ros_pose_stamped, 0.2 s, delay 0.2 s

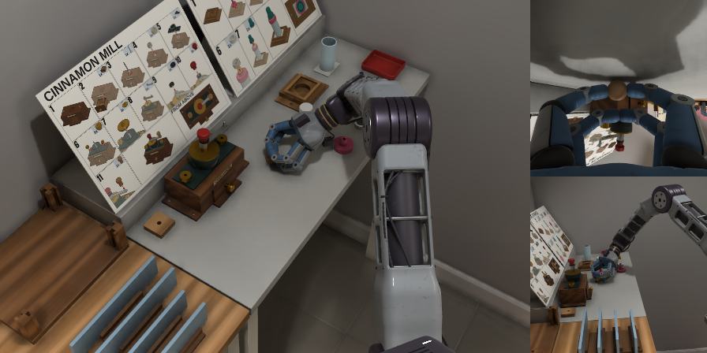R 835 -381 26, 53 62 -58, -79 61 -7, 20, tips 18 -19 130, 18 17 131, -18 6 127, -18 -6 126. Camera 252 534 1194, 36 -55 -75, -83 -55 1
pose: {position: {x: 0.8349, y: -0.3808, z: 0.0265}, orientation: {x: -0.404, y: 0.791, z: 0.173, w: 0.426}}
gripper: {position: 0.0195}
thumb: {thumb_x: 0.0178, thumb_y: -0.0190, thumb_z: 0.1304}
index: {index_x: 0.0184, index_y: 0.0165, index_z: 0.1309}
middle: {middle_x: -0.0184, middle_y: 0.0065, middle_z: 0.1265}
ring: {ring_x: -0.0184, ring_y: -0.0057, ring_z: 0.1260}

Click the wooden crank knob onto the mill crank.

pose: {position: {x: 0.8389, y: -0.3769, z: 0.0617}, orientation: {x: -0.487, y: 0.761, z: 0.111, w: 0.415}}
gripper: {position: 0.0060}
thumb: {thumb_x: 0.0183, thumb_y: -0.0160, thumb_z: 0.1292}
index: {index_x: 0.0184, index_y: 0.0116, index_z: 0.1289}
middle: {middle_x: -0.0184, middle_y: 0.0127, middle_z: 0.1292}
ring: {ring_x: -0.0184, ring_y: -0.0115, ring_z: 0.1293}
